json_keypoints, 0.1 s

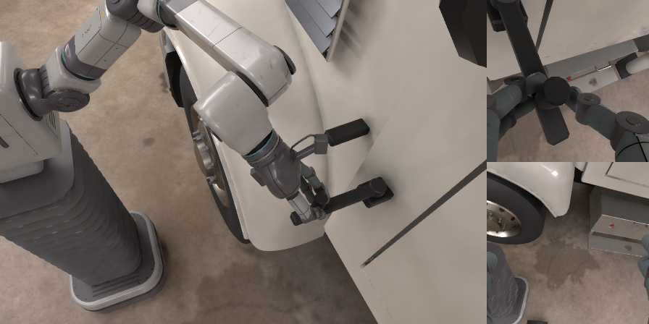R 333 -64 1663, 7 79 -61, 95 13 27, 126, tips 0 -75 146, 12 74 147, -12 74 147. L 573 671 1538, 48 48 -73, 87 -40 30, 19, tips 0 4 144, 12 -27 149, -12 -38 146. Camera 736 471 2038, -50 20 -84, 35 94 1
{"right": {"points": [324.8, -158.6, 1736.4, 263.0, -73.9, 1642.9, 402.3, -54.4, 1682.6], "thumb": [0.0, -74.9, 145.6], "index": [11.5, 73.6, 146.7], "middle": [-11.5, 73.6, 146.7]}, "left": {"points": [515.5, 612.9, 1626.1, 589.9, 663.2, 1544.1, 556.1, 678.8, 1532.3], "thumb": [0.0, 3.9, 144.2], "index": [11.5, -26.9, 148.5], "middle": [-11.5, -37.7, 146.3]}}

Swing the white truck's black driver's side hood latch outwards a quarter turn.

{"right": {"points": [323.8, -159.1, 1736.5, 262.2, -74.3, 1643.0, 401.3, -54.8, 1683.1]}, "left": {"points": [506.0, 605.1, 1642.5, 587.3, 651.1, 1562.6, 542.5, 674.4, 1547.8], "thumb": [0.0, 17.9, 144.2], "index": [11.5, -31.9, 146.5], "middle": [-11.5, -45.7, 146.3]}}
